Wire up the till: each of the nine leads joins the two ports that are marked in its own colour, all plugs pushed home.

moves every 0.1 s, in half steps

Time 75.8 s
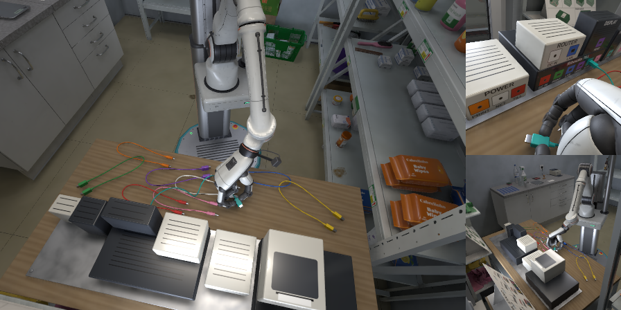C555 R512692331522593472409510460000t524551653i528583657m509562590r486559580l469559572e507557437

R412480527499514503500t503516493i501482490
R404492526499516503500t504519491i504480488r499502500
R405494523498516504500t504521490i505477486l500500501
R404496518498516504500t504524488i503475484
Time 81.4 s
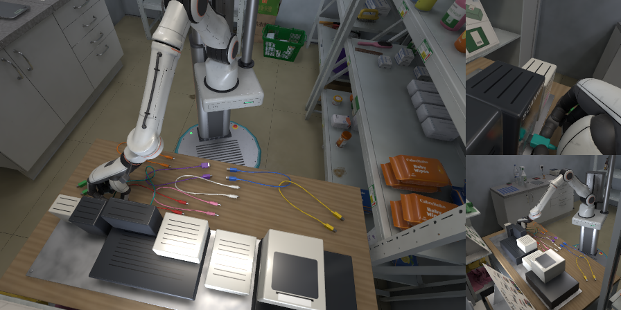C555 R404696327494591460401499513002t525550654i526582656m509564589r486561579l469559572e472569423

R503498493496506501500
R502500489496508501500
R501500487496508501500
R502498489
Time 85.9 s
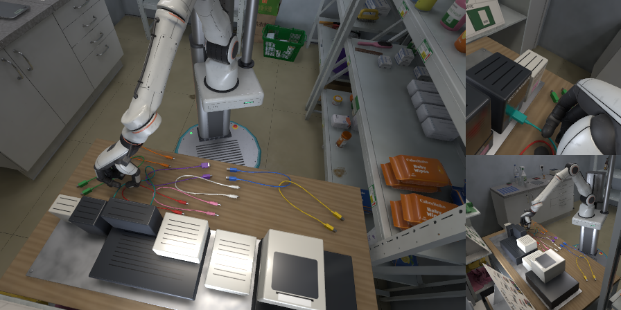C555 R418684338513596475401514503007t524546654i525587656m509561604r486557593l470555584e476559435

R544492509512472475500
R545494506509472474500i500501500
R542496505505472475500
R541496504501470476500
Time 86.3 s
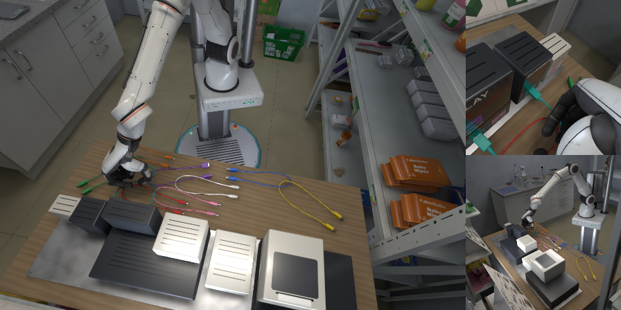C555 R427683340531594485405529487009t524545654i525588657m508562605r486557594l470555585e476558438

R538496503497470478500
R538496503494470477500
R540498502491470479500
R537500502489470481500
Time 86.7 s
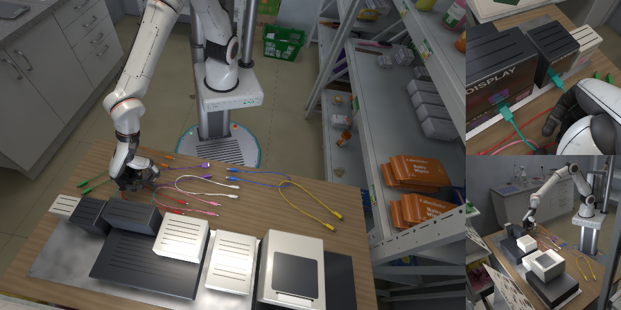C555 R437683340549587491417543464009t525545654i525589657m508562605r486557594l470555585e474558439

R537500502486470483500
R538498503483472485500
R540498502481472486500
R540500502479472487500
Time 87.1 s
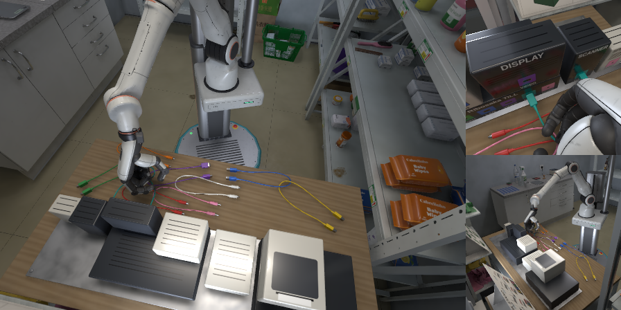C555 R446682341559581493432545442009t525545654i525589657m508562605r486557594l470555585e472557441

R540500502477474491500
R541498504474474493500
R543498503472476497500
R544500502471478500500
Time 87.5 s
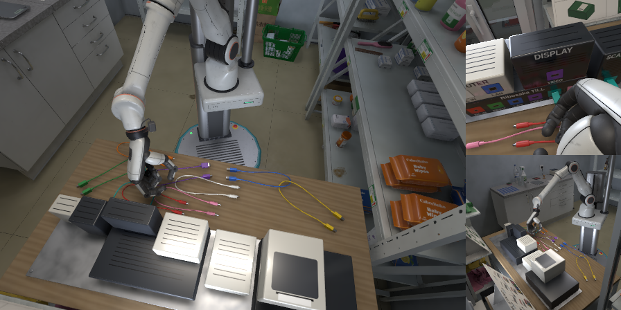C555 R454682341562578491445534424009t525545654i525589657m508562605r486557594l470555585e472557442

R546500500472478504500
R547500502471478507500
R547500502472480512500
R549502501474482515500
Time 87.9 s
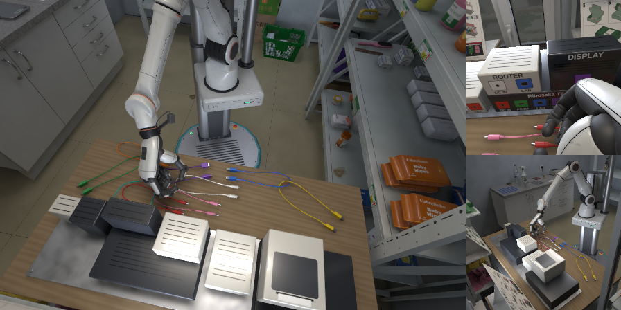C555 R463683341559579486456517412009t525545654i525589657m508562605r486557594l470555585e474555444

R552502499476484518500
R551506497477484520500
R552512494478484522500
R550516493481484525500
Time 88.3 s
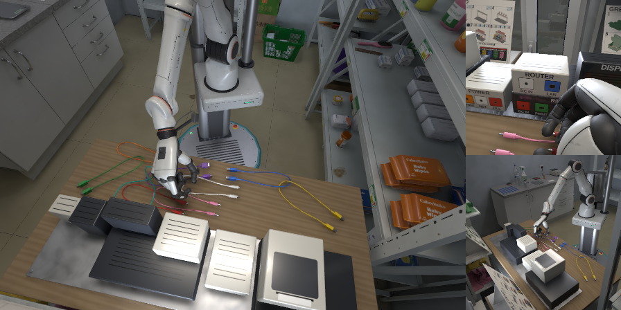C555 R475685339547586478468493405009t525545654i525589657m508562605r486557594l470555585e478554444

R548524489485486527500
R543534486488486525500
R529540490492490517500
R514538496497494509500
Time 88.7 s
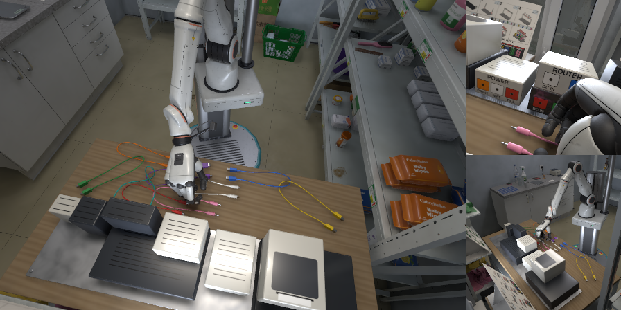C555 R482693337534591476479483404009t525545654i525589657m508562605r486557594l470555585e481556439

R502522499
R500506500500500500500
hold
hold
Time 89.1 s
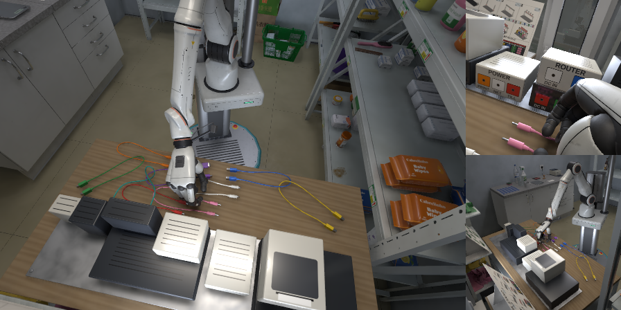C555 R482695336534591476480483404009t525545654i525589657m508562605r486557594l470555585e481557437

R518500495
R535504488
R548514485
R543524486500498500500
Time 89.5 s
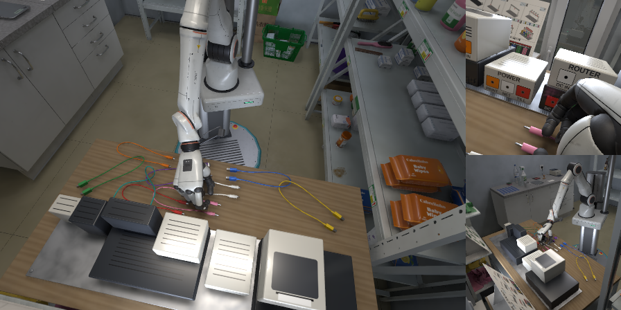C555 R490698334534591477480483404009t525545654i525589657m508562605r486557594l470555585e483558435

R528532491
R509534499499500498500
R501522502
R498510501
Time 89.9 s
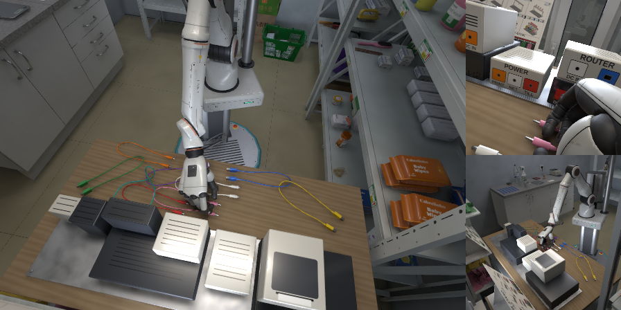C555 R492703333535591477480483403009t525545654i525589657m508562605r486557594l470555585e483562429

R500506500
R501508502t499500501
R503506508506500498500
R503506512512500497500
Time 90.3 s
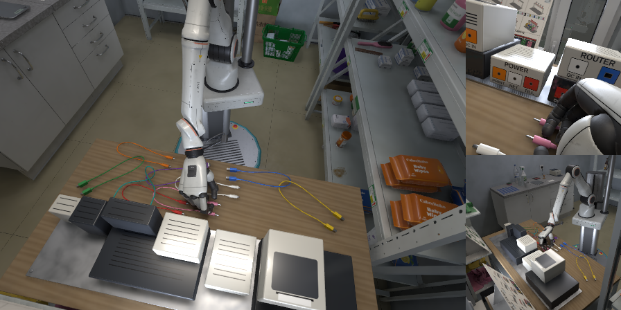C555 R492704334536591480480486403006t525548653i525589657m508562605r486557594l470555585e483562429

R506506516515498497500t498497502
R505504518515498497500
R503502519515500497500t498495503
R502502518513500498500t498494503
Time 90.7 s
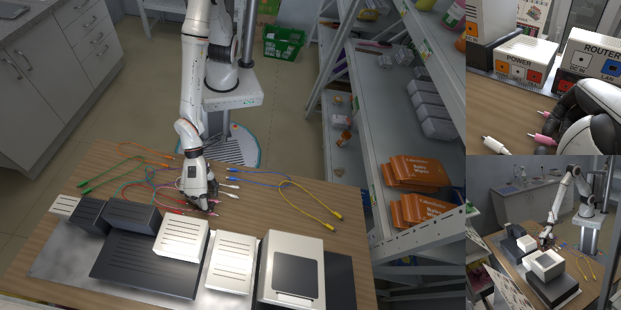C555 R493704337538592489480496402007t525547654i525589657m508562605r486557594l470555585e484561431

R502502513509500499500
hold
Rt499495502
hold
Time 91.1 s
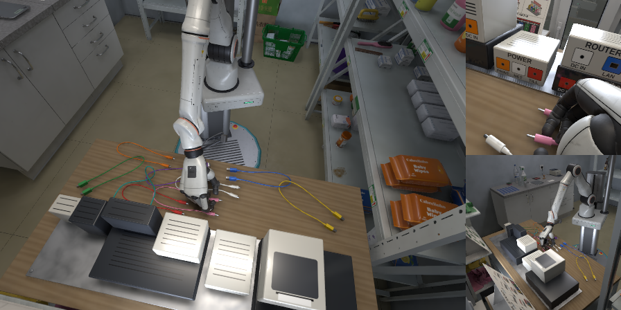C555 R493704338538592492480500402008t524545655i525589657m508562605r486557594l470555585e484560432

Rt499501501i500497500
Rt500505500i500495500
Ri500495500
Ri501495500
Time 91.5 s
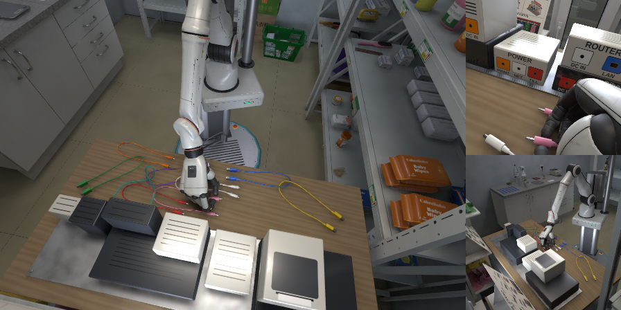C555 R493704338538592492480500402003t525549655i525585657m508561605r486557594l470555585e484560432

Rt500502500i501495500
Rt500502500i501495500
Rt499503500i500495500
Rt499503500i500495500
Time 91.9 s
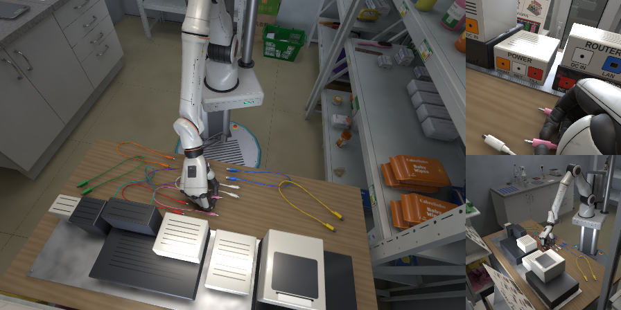C555 R493704338538592492480500402000t525551655i526580657m508561605r486557594l470555585e484560432

Rt499500500i500499499
Rt500505498i501494497m500501498r500500498l501501498
Rt501511495i502488494m501500495r500500496l501501496
Rt502515493i503485492r500500496
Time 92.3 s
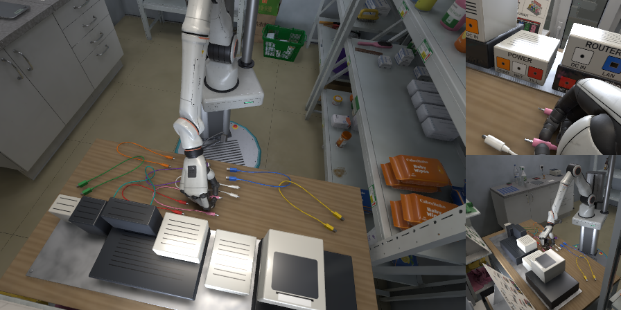C555 R493704338538592492480500402000t525552654i527577656m509562601r486557591l470556582e484560432

Rm500500495r500500496l501501496
Rm500500495r500500496l501501496
Rt501515493r500500496
Rm500500496r500501496l500501497
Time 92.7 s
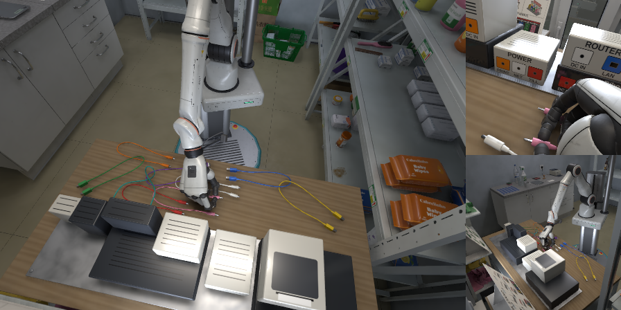C555 R493704338538592492480500402000t525552654i529577656m509562596r486557586l470557578e484560432

Ri500486492m500500496r500501496l500501497
R501496502t501518491i501484490m500500496r500501496l500501497
R499474503t503526486i504477485m500501497l500501497
R499446503t503525486m500501497r499501497
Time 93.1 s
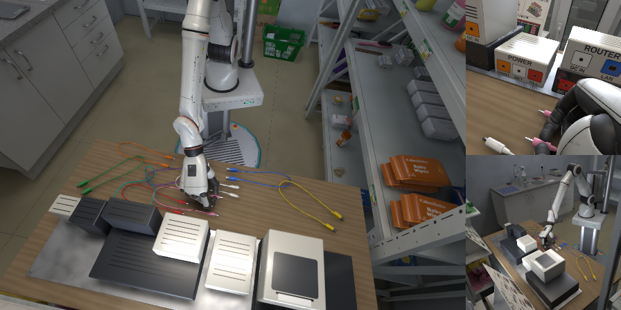C555 R493701338538592492480500402000t525553654i526577656m509562591r486558582l469559574e484559433

R491420504499502498500t502521489i504481488m500502498r499502498l500501498
R484404506497506495500t502518491i503483490m500502498r499502498l500501498
R479396509496510493500t502520489i504481488r500502499
R479398512497510492500t503523487i504478486r500502499
